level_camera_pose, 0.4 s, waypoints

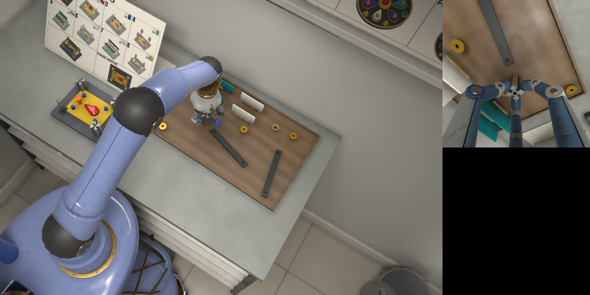R 35 1167 623, 0 100 1, -99 0 14, 23, tips 0 -19 146, 17 9 146, -18 10 146. Base. Camera 2079, 7 91 40, 100 -7 0
R509792406500600501401500514023t500500500i500500500m500500500 B500500500

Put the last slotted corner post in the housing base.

R505781406500600501401500516008t500507497i488494495m511494495
